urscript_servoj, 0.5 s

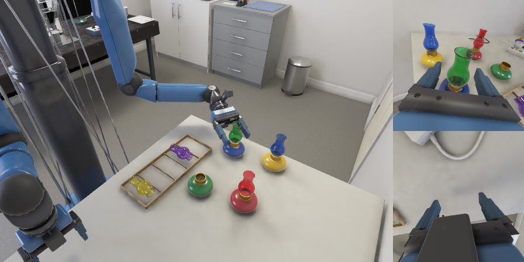R joints 7 -1 114 0 -113 -7, 415 -259 54, 0 0 -100, 0 -100 0, 94. L joints 42 -4 91 75 -69 93, 519 338 76, 86 -44 -26, -45 -89 0, 79. Torso joints 686. Base. Camera 839 -258 654, -50 59 -64, 76 65 0
servoj([0.1299, -0.0173, 1.9918, 0.0009, -1.9736, -0.1274]) # right
rq_move(0) # right
servoj([0.7291, -0.0614, 1.5865, 1.3091, -1.1982, 1.6216]) # left
rq_move(41) # left
set_torso([0.686])
set_base([0.000, 0.000, 0.0000])

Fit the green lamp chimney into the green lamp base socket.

servoj([0.1298, -0.0168, 1.9909, 0.0011, -1.9735, -0.1272]) # right
servoj([0.6964, -0.0474, 1.5592, 1.3107, -1.1626, 1.6182]) # left
rq_move(150) # left
set_base([0.000, 0.000, -0.0002])
